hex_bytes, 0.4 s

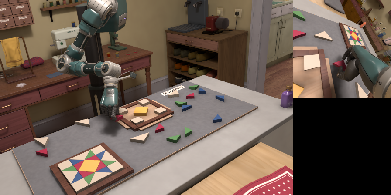R -192 599 1085, 0 100 0, -8 0 -100, 15, tips 17 25 106, 17 67 108, 6 44 69, -10 41 62, -22 40 56. Base. Camera 664, -4 42 90, 100 9 0

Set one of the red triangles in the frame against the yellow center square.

B3557C8368017FB89BDD3800800800800800800800800800800800800800800800800800800
